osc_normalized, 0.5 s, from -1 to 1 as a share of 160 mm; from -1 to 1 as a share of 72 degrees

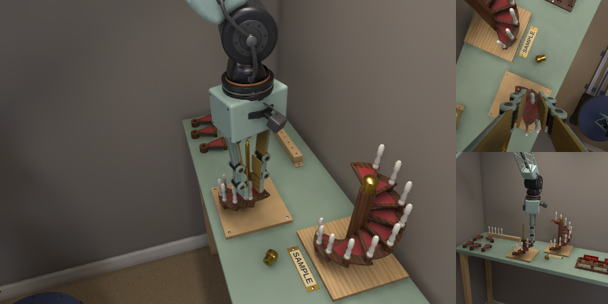R 846 -147 155, 0 0 -100, -97 -26 0, 26. Base. Camera 696 -617 652, 17 76 -63, 96 -27 -7

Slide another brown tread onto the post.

[-0.016, 0.014, 0.202, 0.000, 0.000, 0.007, 0.70, 0.000, 0.000, 0.000]
